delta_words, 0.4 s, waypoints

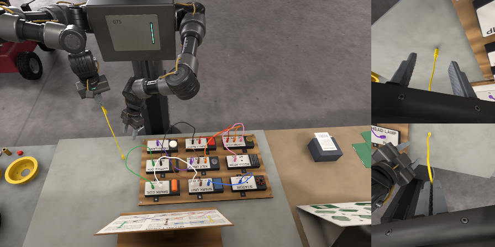R -352 683 638, 0 100 0, -88 0 -47, 3. L -277 906 641, -28 91 -31, 75 0 -66, 55. Base. Camera 1032, 0 79 62, 100 0 0

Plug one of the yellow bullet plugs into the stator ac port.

R left 1 away 1 close 3 L left 11 down 54 away 4 tipaway 0 open 15 B500500500
